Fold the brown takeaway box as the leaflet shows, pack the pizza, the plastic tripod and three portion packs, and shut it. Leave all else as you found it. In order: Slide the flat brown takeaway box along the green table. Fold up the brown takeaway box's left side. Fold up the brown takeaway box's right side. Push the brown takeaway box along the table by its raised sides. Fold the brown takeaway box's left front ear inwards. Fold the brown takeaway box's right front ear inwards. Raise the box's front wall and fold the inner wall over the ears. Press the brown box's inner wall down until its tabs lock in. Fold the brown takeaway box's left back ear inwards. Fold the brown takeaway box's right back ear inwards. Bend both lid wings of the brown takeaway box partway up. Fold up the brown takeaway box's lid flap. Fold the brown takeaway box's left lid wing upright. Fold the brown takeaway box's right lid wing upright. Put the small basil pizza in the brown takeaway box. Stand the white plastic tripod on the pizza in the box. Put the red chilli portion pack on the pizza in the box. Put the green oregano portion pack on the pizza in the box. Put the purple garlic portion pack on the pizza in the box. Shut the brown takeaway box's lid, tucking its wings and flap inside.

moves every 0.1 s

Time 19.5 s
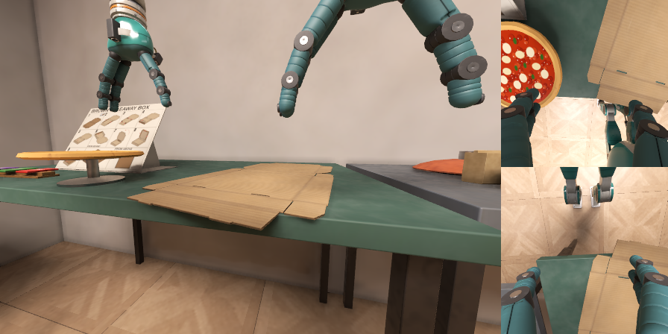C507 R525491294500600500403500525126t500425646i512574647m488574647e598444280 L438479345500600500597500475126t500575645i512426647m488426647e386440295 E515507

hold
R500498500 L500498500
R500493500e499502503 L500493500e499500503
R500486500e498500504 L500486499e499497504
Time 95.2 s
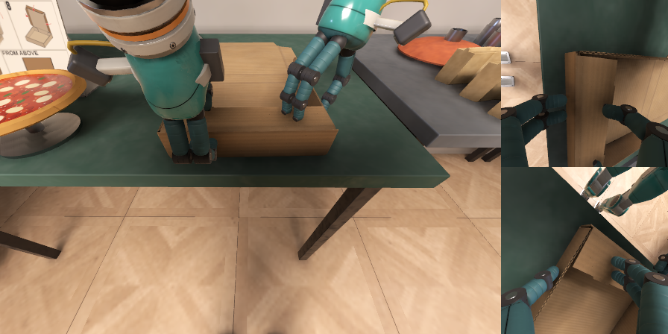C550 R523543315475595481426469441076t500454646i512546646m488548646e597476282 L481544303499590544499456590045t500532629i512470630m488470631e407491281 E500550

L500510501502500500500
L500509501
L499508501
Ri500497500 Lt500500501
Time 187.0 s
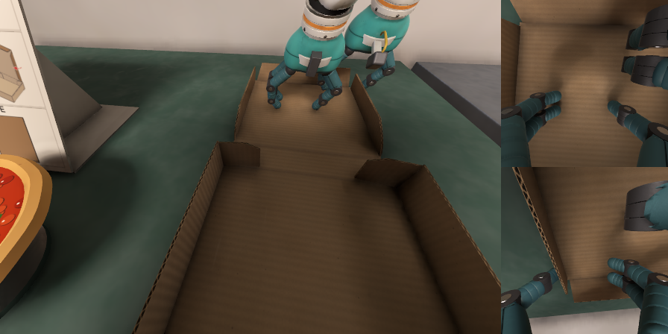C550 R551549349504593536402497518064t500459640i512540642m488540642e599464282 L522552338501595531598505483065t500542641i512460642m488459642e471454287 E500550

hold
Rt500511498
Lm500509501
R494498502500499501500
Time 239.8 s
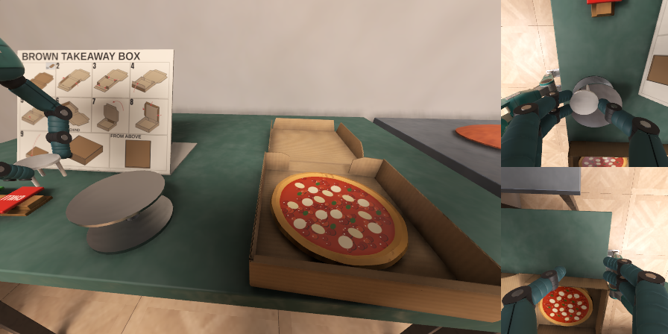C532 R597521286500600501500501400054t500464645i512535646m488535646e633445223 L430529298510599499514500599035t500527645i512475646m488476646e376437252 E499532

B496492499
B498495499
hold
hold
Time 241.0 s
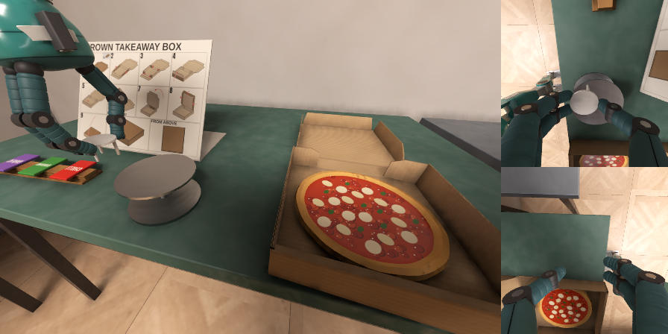C534 R608520263500600501478501402054t500464645i512535646m488535646e630444193 L447528311510599496536500593035t500527645i512475646m488476646e385436278 E512534

E598518
E577514
hold
hold
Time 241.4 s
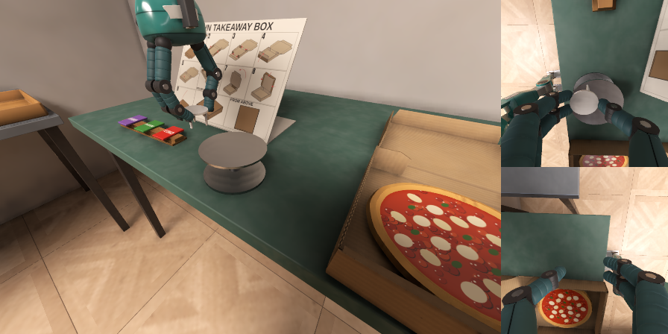C538 R614518228500600501449501414054t500464645i512535646m488535646e612443154 L475527323508599494563500578035t500527645i512475646m488476646e406435311 E530537

hold
hold
hold
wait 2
L513501494
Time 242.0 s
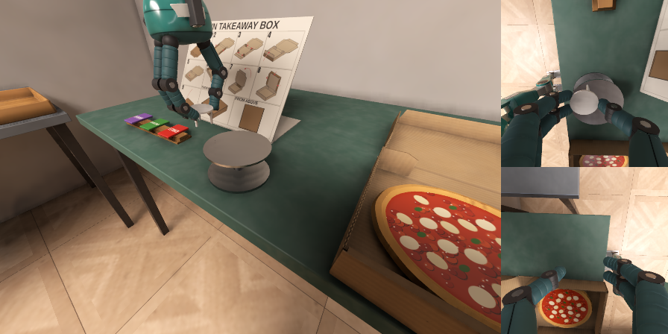C538 R613518226500600501448501414054t500464645i512535646m488535646e611443152 L476527323508599494564500577035t500527645i512475646m488476646e408434312 E531538

L526502487
L533502485
L534501485
L534501484e534495507
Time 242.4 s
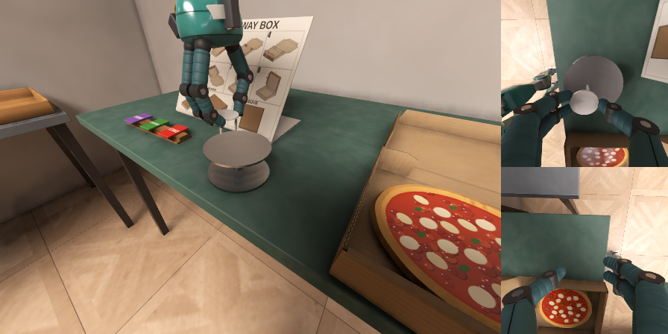C538 R613518226500600500448501414054t500464645i512535646m488535646e611443152 L489528317508600494564500577035t500527645i512475646m488476646e420434316 E531538

L534502483e538495505
L537502482
L539502481
L541502481
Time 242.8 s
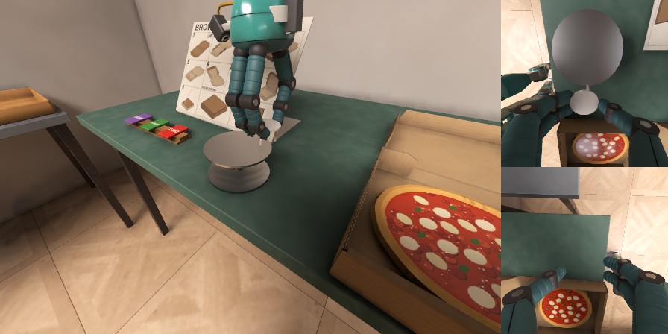C538 R613518226500600500448501414054t500464645i512535646m488535646e612443152 L506529310507600494564500577035t500527645i512475646m488476646e438433318 E531538

L543502481500500499500
L544502479
L544502478499499499500e545503493
L544502479
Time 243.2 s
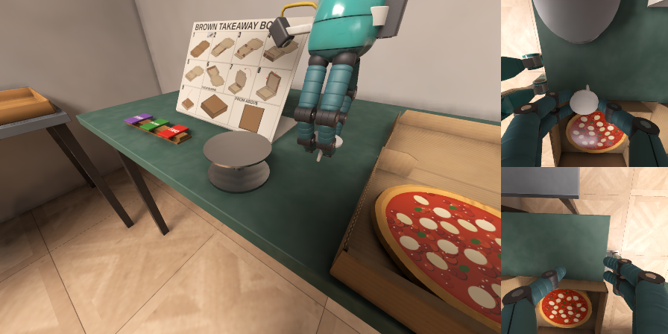C538 R613518226500600500448501414054t500464645i512535646m488535646e612443152 L525530301508599493563500577035t500527645i512475646m488476646e458434316 E531538

L545502480
L543502480
L542503479
L541503480
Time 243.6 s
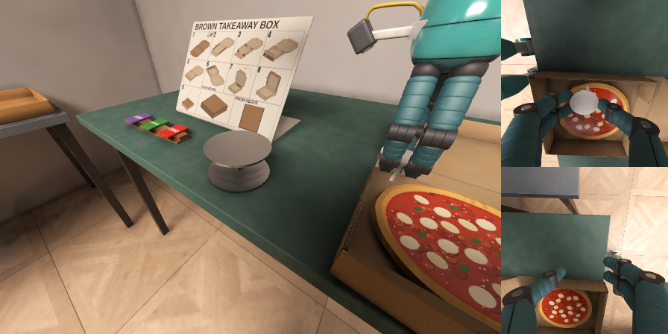C538 R613518226500600500448501414054t500464645i512535646m488535646e611443152 L545531292508599493563500578035t500527645i512475646m488476646e476438311 E531538

L540502481
L538503482
L535504484
L532508485
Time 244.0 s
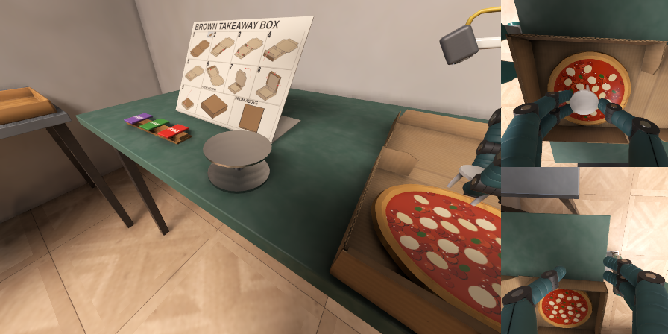C538 R613518226500600500448501414054t500464645i512535646m488535646e611443152 L562532284508599493563500577035t500527645i512475646m488476646e491444303 E531538

L529512486
L519521492
L508528497
L502526500
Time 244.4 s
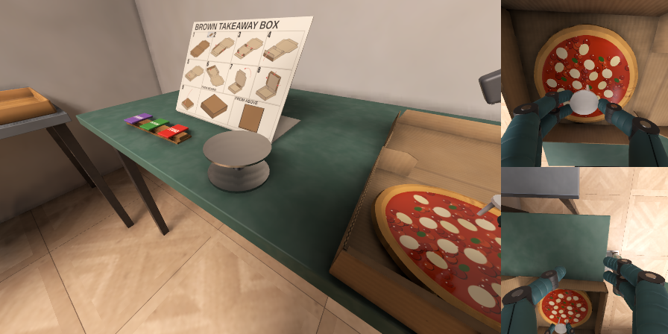C538 R613518226500600501448501414054t500464645i512535646m488535646e611443153 L570541280508599493563500577035t500527645i512475646m488476646e499452297 E531538

L500518500
L500511500
L500508500
L500505500
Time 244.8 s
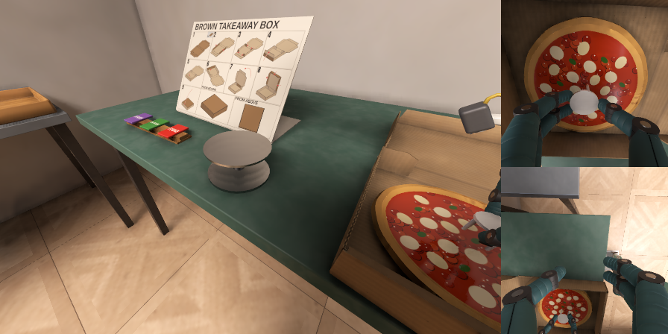C538 R613518226500600501448501414054t500464645i512535646m488535646e611443152 L571547280509599494563500577035t500527645i512475646m488476646e500456297 E531538

L500503500
hold
hold
hold
Lt500497500i500502500m500502500
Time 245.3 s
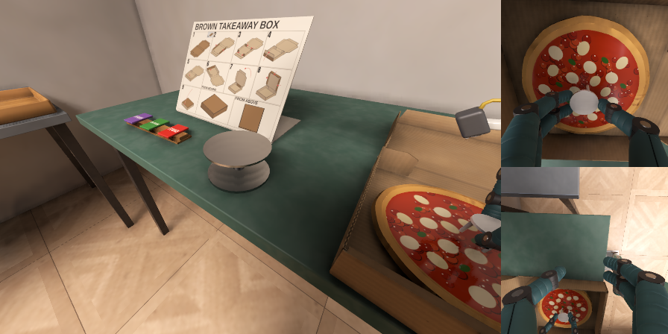C538 R614518226500600501448501414054t500464645i512535646m488535646e611443152 L571548280509599494563500577035t500527645i512475646m488476646e500457297 E531538

Lt500501500i500501500m500501500
Lt500502500i500498500m500498500
Lt500503500i500497500m500497500
Lt500503500i500496500m500495500
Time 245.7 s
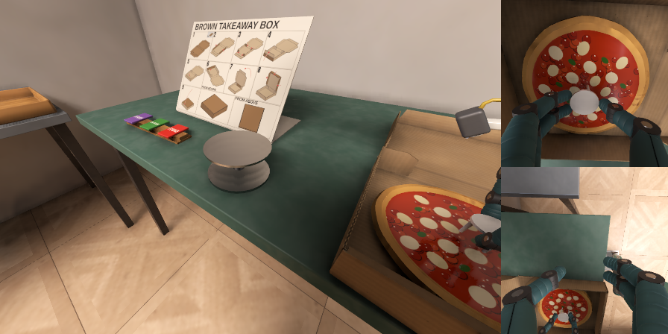C538 R613518226500600501448501414054t500464645i512535646m488535646e611443152 L571547280509599494563500577039t500530645i512473647m488474646e500457297 E531538

Lt500507500i500492500m500492500
Lt500505500m500493500
Lt500504500m500494500
hold
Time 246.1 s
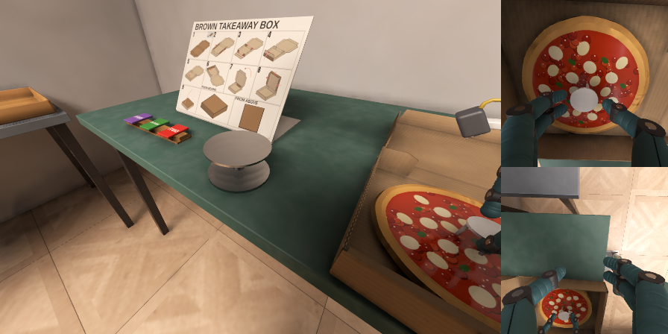C538 R613518226500600501448501414054t500464645i512535646m488535646e611443152 L571547280509599494563500577052t500535645i512466647m488466646e500457297 E531538

hold
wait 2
L500485500500499500500t500508500i500491500m500492500
L498471501t500517500i500483500m500483500
L489470507t500518500i500482500m500482500
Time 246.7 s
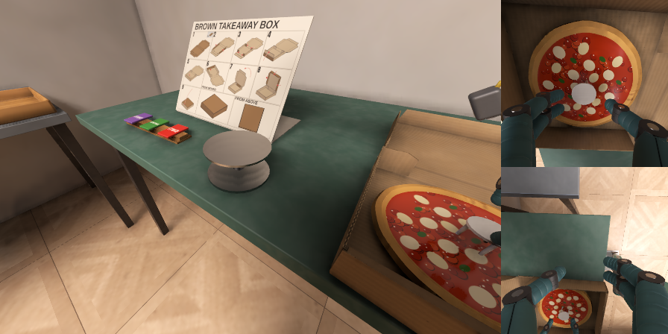C538 R613518226500600501448501414054t500464645i512535646m488535646e611443152 L570541280509599494563499578065t500542646i512459647m488460647e498452297 E531538

L479479513500499501500e482477512
L473487518
L470494520501499501500
L467499521
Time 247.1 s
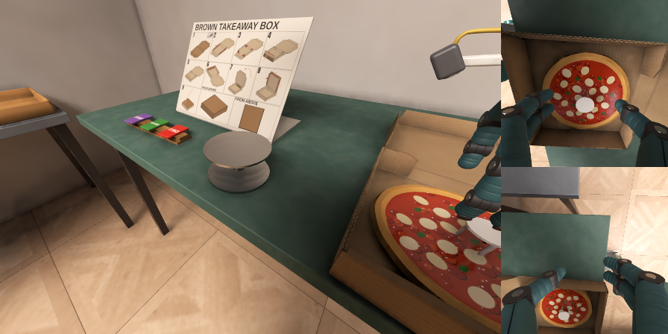C538 R614518226500600501448501414054t500464645i512535646m488535646e612443152 L559535287508600495561499579090t500554646i512447647m488447646e489444304 E531538

L465498522
L463499523500499501500
L463500524
L462501525501499502500
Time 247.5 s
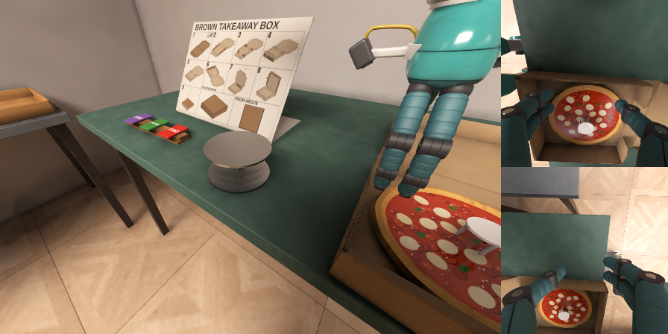C538 R613518226500600501448501414054t500464645i512535646m488535646e611443152 L543534297508600495561499580090t500554645i512447647m488447646e475440312 E531538

L460501526
L459500526
L457500527500499501500e462493510
L456500528
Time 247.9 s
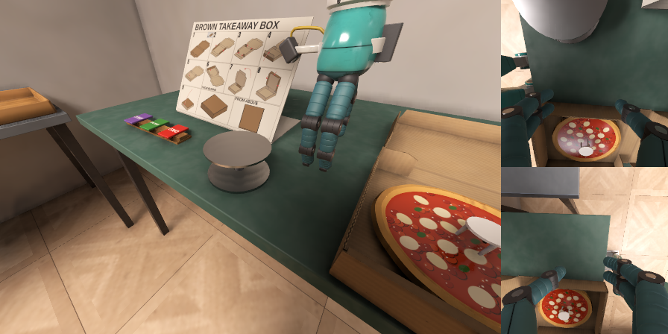C538 R614518226500600501448501414054t500464645i512535646m488535646e611443152 L524535309506600496559500580090t500554645i512447647m488447646e458437317 E531538

L457500528501499502500
L456500528
L455501528501499501500
L456500529501498501500
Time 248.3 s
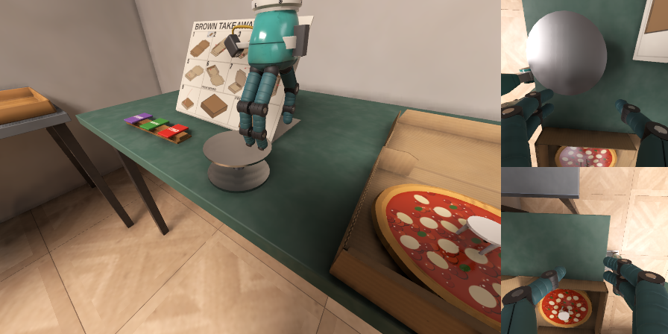C538 R613518226500600501448501414054t500464645i512535646m488535646e611443152 L505534321505600497558499581090t500554645i512447647m488447646e439436320 E531538

L456500528e463500497
L456501528500499502500
L458500528
L458501527501499501500
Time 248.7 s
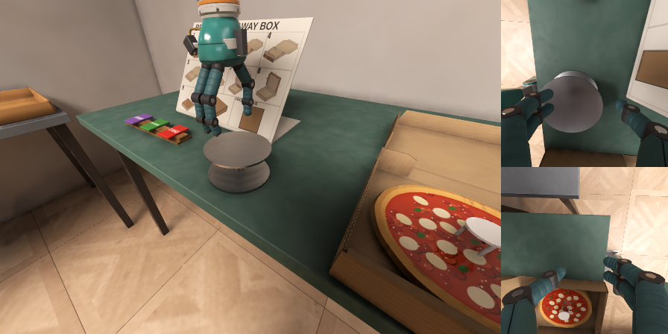C538 R614519226500600501448501414054t500464645i512535646m488535646e611443152 L485535333503600497557500582090t500554645i512447647m488447646e423437318 E531538

L459500526501499501500
L461500525501499501500
L463500524501499501500e477501492
L463500523501499501500e482501493
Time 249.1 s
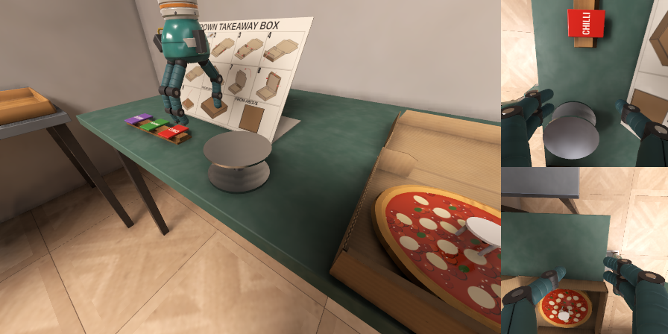C538 R614518226500600501448501414054t500464645i512535646m488535646e612443152 L468535345503600499556500583090t500554645i512447647m488447646e410439315 E531538

L465500523501499501500
L466500522501499501500
L467502520500499501500
L469505520500499501500
